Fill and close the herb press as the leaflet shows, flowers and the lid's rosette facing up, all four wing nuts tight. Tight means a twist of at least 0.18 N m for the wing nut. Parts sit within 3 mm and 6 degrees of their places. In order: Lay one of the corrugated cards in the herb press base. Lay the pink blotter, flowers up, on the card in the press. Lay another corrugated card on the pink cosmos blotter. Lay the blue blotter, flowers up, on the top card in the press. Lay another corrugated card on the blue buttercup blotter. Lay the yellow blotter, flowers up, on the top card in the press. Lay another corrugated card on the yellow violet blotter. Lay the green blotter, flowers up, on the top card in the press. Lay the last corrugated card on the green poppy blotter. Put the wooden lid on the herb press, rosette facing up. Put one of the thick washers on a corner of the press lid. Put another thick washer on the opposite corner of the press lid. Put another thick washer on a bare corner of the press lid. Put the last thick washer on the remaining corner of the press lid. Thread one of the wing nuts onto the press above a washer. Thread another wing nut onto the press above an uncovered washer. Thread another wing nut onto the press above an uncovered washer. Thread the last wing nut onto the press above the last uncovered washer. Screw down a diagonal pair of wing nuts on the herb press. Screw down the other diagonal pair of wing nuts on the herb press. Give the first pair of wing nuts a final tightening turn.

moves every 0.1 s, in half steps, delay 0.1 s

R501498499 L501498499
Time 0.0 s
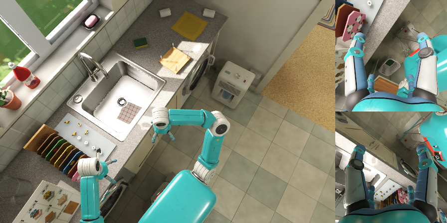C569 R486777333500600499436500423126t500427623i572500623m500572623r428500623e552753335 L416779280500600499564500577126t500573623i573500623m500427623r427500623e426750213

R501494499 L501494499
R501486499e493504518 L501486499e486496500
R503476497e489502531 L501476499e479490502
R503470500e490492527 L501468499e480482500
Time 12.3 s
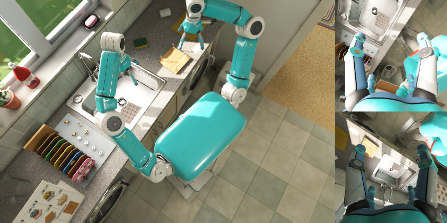C569 R518716428501600499430500429126t500427623i572500623m500572623r428500623e583698429 L444719382500600499570500572126t500573623i573500623m500427623r427500623e440699319

B504522503
L506496498 B501523497
B498523494
hold
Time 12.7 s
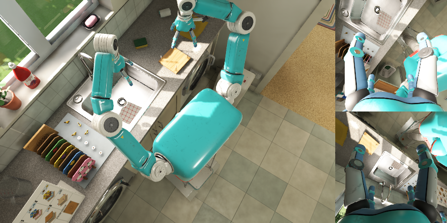C569 R512717431501600499433500426126t500427623i572500623m500572623r428500623e575698434 L440719382500600499567500574126t500573623i573500623m500427623r427500623e438699317

R504496496
hold
hold
hold
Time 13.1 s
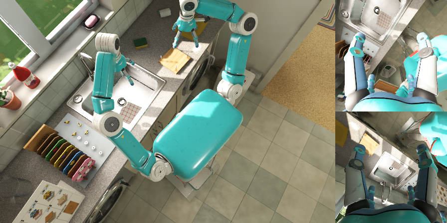C569 R513716430501600499432500427126t500427623i572500623m500572623r428500623e576698434 L441718382500600499568500573126t500573623i573500623m500427623r427500623e438699318

hold
hold
Rt500498499i502500499m500502499r498500499 B500500500
Rt500490495i510500495m500510495r490500495
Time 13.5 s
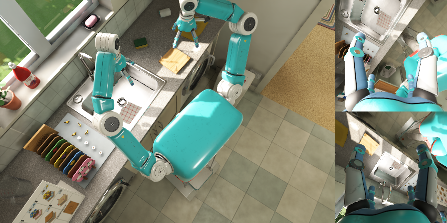C569 R513716430501600499432500427126t500427623i572500623m500572623r428500623e576698434 L441718382500600499568500573126t500573623i573500623m500427623r427500623e438699318

Rt500479487i522500487m500522487r478500487
R500498498t500473480i528500479m500528479r472500479 L502498496
R502494492t500477481i524500479m500524479r476500479 L504494490
R502496494i514500486m500514486r486500486
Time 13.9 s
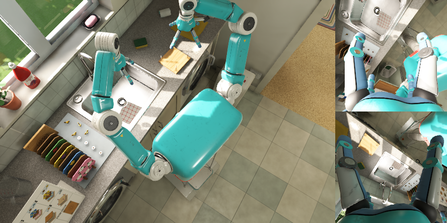C569 R513716431501600499432500427126t500404608i595500609m500595609r405500609e576698434 L441719382500600499568500573126t500573623i573500623m500427623r427500623e438699319

L500498500
hold
R502498500
R504504500500506500500t500505504i492500507m500492507r508500507 L500504492t500492500i492500500m500508500r508500500
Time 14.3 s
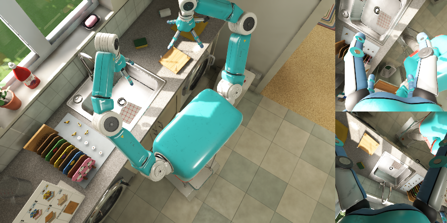C569 R512717431501600499432500427126t500396600i604500601m500604601r396500601e576698434 L440719382500600499568500574126t500573623i573500623m500427623r427500623e438699318

R504520510500520500500t500509508i496500504m500496504r504500504 L490518482496504502500t500488500i488500500m500512500r512500500e487498478
R497546524500538500500t500505506i491500509m500491509r509500509 L471538467492510502500t500489500i489500500m500511500r511500500e479492457
R491572540500558500500t500496496i500500499m500500499r500500499 L449558451490514504500t500491499i489500499m500511499r511500499e461498441
R487590548500572500500t500499497i497500502m500497502r503500502 L437574437488516504500t500494500i489500500m500511500r511500500e446514435
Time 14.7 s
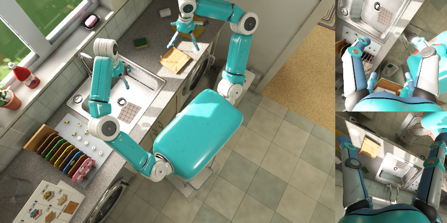C569 R512724434501600499418500442126t500406611i595500610m500595610r405500610e578699435 L436725377499600495571504570109t500561623i561500623m500439623r439500623e435699313

R487598550500580500500t500502500i502500498m500502498r498500498 L434580428486516504500t500495500i489500500m500511500r511500500e441524437
R489602554500584500500t500503504i494500505m500494505r506500505 L432582428484516504500t500495500i488500500m500512500r512500500e445530441
R489602556500584500500t500498499i507500494m500507494r493500494 L434580430484518506500t500494500i488500500m500512500r512500500e451532445
R489602556502584500500t500501500i501500498m500501498r499500498 L434582430484518506500t500492500i488500500m500512500r512500500e455534445
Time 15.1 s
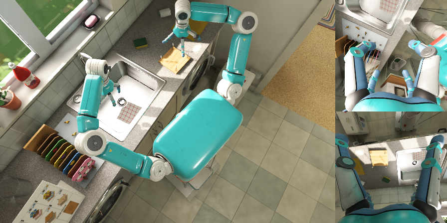C569 R510746446501600499400501500126t500406610i591500613m500591613r409500613e580705440 L421743361495599485579513560089t500554623i548500623m500452623r452500623e423703299

R487604554502584502500t500499498i502500497m500502497r498500497 L434582428484516504500t500491500i488500500m500512500r512500500e459536447
R487602552500584502500t500501499i499500499m500499499r501500499 L434582428486516504500t500491500i488500500m500512500r512500500e465538449
R489602554500584500500t500501500i501500498m500501498r499500498 L434582430486518506500t500492500i488500500m500512500r512500500e469538449
R489604556500584500500i503500497m500503497r497500497 L434582428484518506500t500488500i488500500m500512500r512500500e471540453
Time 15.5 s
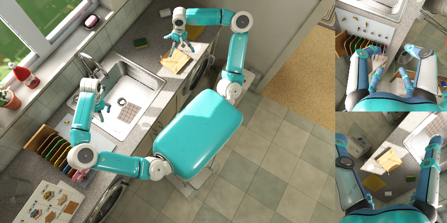C569 R507770458500600499419501559126t500405608i590500613m500590613r410500613e579710444 L406762345489596475586522547065t500544623i534500623m500466623r466500623e414711288

R487604556500584502500i503500496m500503496r497500496e471538529 L432584428484516504500t500488500i488500500m500512500r512500500e475540455
R487602554502584502500t500501501i503500496m500503496r497500496e469546531 L432584428484516504500t500488500i494500500m500506500r506500500e479540457
R489602554500586500500t500507505i505500496m500505496r495500496e467552531 L434582430486518506500t500487500i495500500m500505500r505500500e481538460
R487602554500584500500t500501500i513500487m500513487r487500487 L434582428486518506500t500496499i495500498m500505498r505500498e485538462
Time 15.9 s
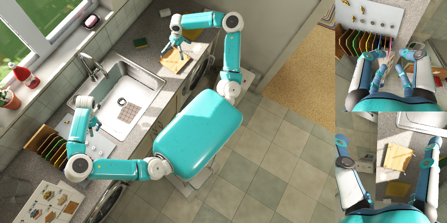C569 R504793470500600500470501595126t500407609i590500614m500590614r410500614e572717450 L391781330483592465590529532040t500530623i523500623m500477623r477500623e409720278

R487604556502586502500i504500495m500504495r496500495e459558527 L434584426486518504500t500490496i482500493m500518493r518500493e485538466
R487600552502584502500t500504503i503500498m500502498r497500498e461560525 L438586431486514504500t500495500i499500500m500501500r501500500
R489596550500578502500t500515509i487500510m500487510r513500510 L447588437490510504500t500492497i491500496m500509496r509500496
R493586544500568500500t500525512i473500515m500474515r527500515 L459582447494508502500t500502502i508500503m500492503r492500503
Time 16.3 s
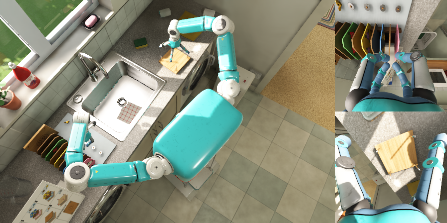C569 R501816482500600500533500594126t500411612i595500610m500593611r405500610e563729456 L377800314476588458592534518022t500521622i514500621m500486621r486500621e406728270

R493560532500550500500t500493496i504500496m500507493r496500496 L473562461498504502500t500501501i506500502m500494502r494500502
R496534518500532502500t500485491i508500493m500509492r492500493 L487538476t500502502
R500512508502514502500t500484491i511500491m500513489r489500491 L496514490
Rt500494495i505500495m500508493r495500495
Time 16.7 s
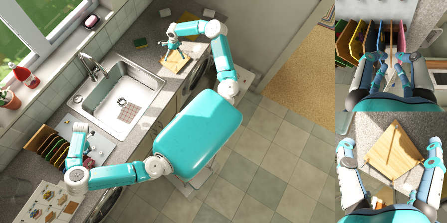C569 R500828488500600499562500578126t500411612i590500613m500587616r410500613e556739458 L371812307474587457592535515028t500521623i520500623m500480623r480500623e404734266

Ri502500498m500504495r498500498
hold
hold
hold
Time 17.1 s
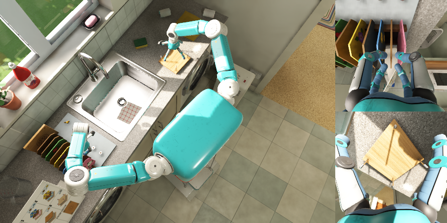C569 R500828488500600500562500578126t500408609i593500610m500592611r407500610e556739458 L371812307474587458592535515028t500521623i520500623m500480623r480500623e404734266

hold
L502498498
R502496498
R502494498 L502496498
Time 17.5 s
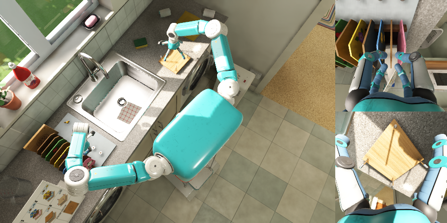C569 R500828488500600500562500578126t500408609i593500610m500592611r407500610e556739458 L371812307474587458592535515028t500521623i520500623m500480623r480500623e404734266

R502494498
L502496498
hold
hold
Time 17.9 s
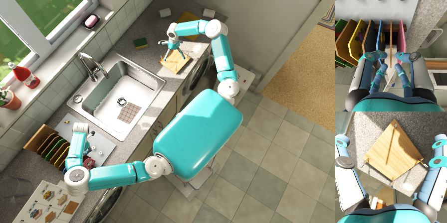C569 R500828488500600500562500578126t500408609i593500610m500592611r407500610e556739458 L372812307474587458592535515028t500521623i520500623m500480623r480500623e404734266

L500510498
L500522496500502500500
R502498498 L496530490
L494534488
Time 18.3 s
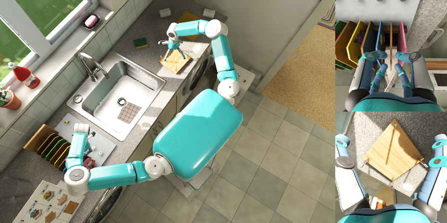C569 R500828488500600500562500578126t500408609i593500610m500592611r407500610e556739458 L371815307473587458592535514028t500521623i520500623m500480623r480500623e403735267

R502496498 L494530486
L496522488
L498510492
hold
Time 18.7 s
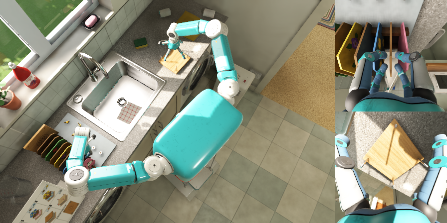C569 R500828488500600500562500578126t500408609i593500610m500592611r407500610e556738458 L370822304473587458593535514028t500521623i520500623m500480623r480500623e402738267

hold
hold
hold
Lt500496500i496500500m500504500r504500500
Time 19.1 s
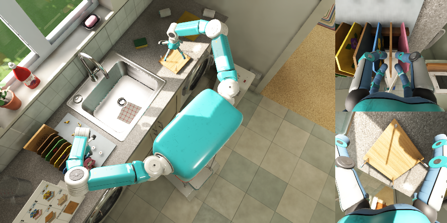C569 R500828488500600500562500578126t500408609i593500610m500592611r407500610e556738458 L370822304473587458593535514028t500521623i520500623m500480623r480500623e402738266

Lt500495500
Li495500500m500505500r505500500
Lt500495500i495500500m500505500r505500500
Lt500495500i495500500m500505500r505500500
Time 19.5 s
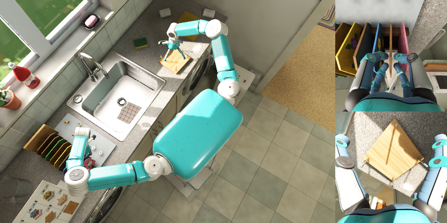C569 R500828488500600500562500578126t500408609i593500610m500592611r407500610e556738458 L370822304473587458593535514020t500516623i517500623m500483623r483500623e402738266

Lt500495500i495500500m500505500r505500500
Lt500495500i495500500m500505500r505500500
Lt500495500i495500500m500505500r505500500
Lt500500499i499500500m500503500r505500500
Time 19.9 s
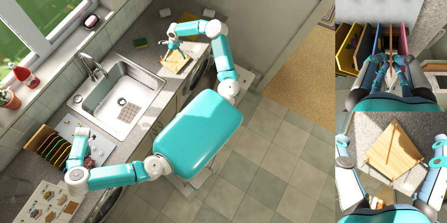C569 R500828488500600500562500578126t500408609i593500610m500592611r407500610e556738458 L370822304473587458593535514010t500511623i512500624m500488624r488500623e402738266

Lt500496497i493500496m500507496r506500496
Lt500490493i484500490m500516490r515500490
Lt500484490i477500484m500523484r522500484
Lt500484491i477500485r522500485
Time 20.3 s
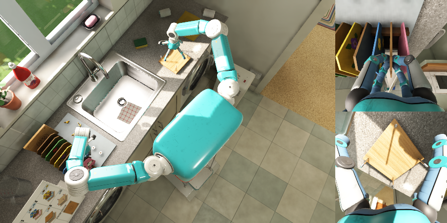C569 R500828488500600500562500578126t500408609i593500610m500592611r407500610e556738458 L370822304473587458593535514006t500509622i510500622m500490623r491500622e402738266

hold
Li479500486
Lt500486491
hold
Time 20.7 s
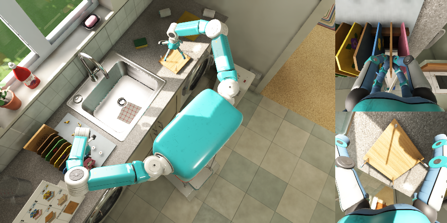C569 R500828488500600500562500578126t500408609i593500610m500592611r407500610e556738458 L370822304473587458593535514005t500509622i509500622m500491622r491500622e402738266

R500496496 L502494502
R494492482496498504500 L510482512
R487484466494496508500 L519464528
R479474442490494514500e514480496 L533442547
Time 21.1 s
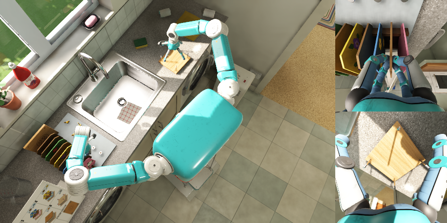C569 R499827486498600498561503579126t500408609i593500610m500592611r407500610e557738458 L371820306473587458593535514005t500509622i509500622m500491622r491500622e402738267

R472468421486490518500e518474494 L543422563
R466462407484488520500 L550412573
R460460401484488522500 L552410577
R460460401483490524500 L554414577500496498500
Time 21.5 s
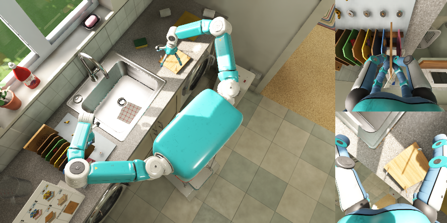C569 R491820468485598487554519582126t500408609i593500610m500592611r407500610e560733457 L380803321473587458592535514005t500509622i509500622m500491622r491500622e403732274

R460460399481488524500 L556420579504490494500
R462460401482488522500 L564446583510474486500
R460462401482488522500e500494498 L572474586517456476500e507494566
R460462399481488524500e494496498 L576494586521444470500e505506558
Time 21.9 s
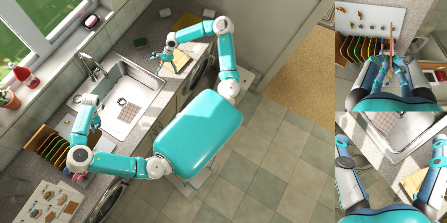C569 R482812446471592473542538582126t500408609i593500610m500592611r407500610e564732457 L394790339485590459592528528005t500509622i509500622m500491622r491500622e405726287

R460460401481488524500e492502500 L574504582523440469500e499516542
R460460401481488524500e486506500 L574508578523440469500e495522530
R462462401482488522500 L574506578525440469500e496520520
R464464405484488522500 L576508580525440467500e494522512
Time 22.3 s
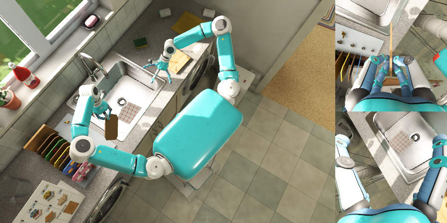C569 R473804424458581458527555579126t500408609i593500610m500592611r407500610e561731457 L411791358522595477573500569005t500509622i509500622m500491622r491500622e406728298

R466466413486490520500 L576508580523438467500
R474472431488492516500 L576508580523438469500
R483480454490494512500 L576508578525440469500
R493490476 L576508576525442469500
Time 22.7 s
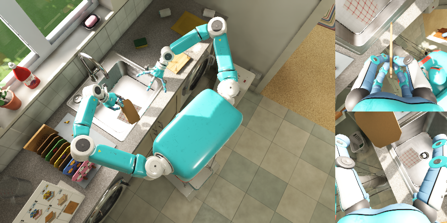C569 R465797408452570447514565575126t500408609i593500610m500592611r407500610e556733456 L427793376548588509532473591005t500509622i509500622m500491622r491500622e404733300

L572506570523444471500e494514498
L557506553516456478500
L539504535512470486500
L522500516508486492500
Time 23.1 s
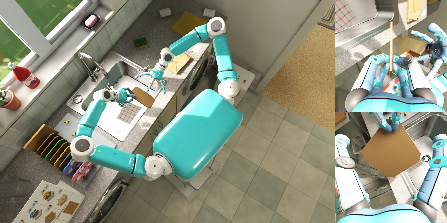C569 R465797406451569446512567574126t500408609i593500610m500592611r407500610e555734457 L441795391554575539491459591005t500509622i509500622m500491622r491500622e403736300

hold
L500498498
L500498498500500500500
hold
